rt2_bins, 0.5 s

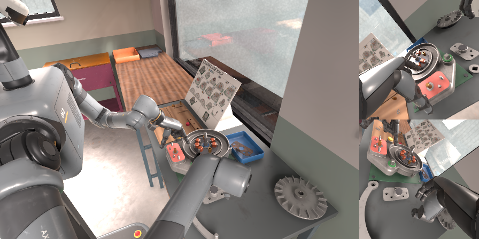R 533 -252 133, 1 -2 -100, 66 75 -1, 30, tips 17 24 123, 26 70 125, 6 70 124, -13 41 66. L 446 43 130, -6 -4 -100, -100 2 6, 68, tips 17 11 122, 29 -103 124, 6 -44 79, -13 -40 66. Base. Camera 286 -575 702, 24 78 -58, 93 -35 -8

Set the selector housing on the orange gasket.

0 128 131 126 128 128 135 122 128 118 128 129 138 128 128 138 128 128 128 128 132 137 128 128 128 128 106 128 119 129 127 137 129 128 127 125 128 128 128 128 128 128
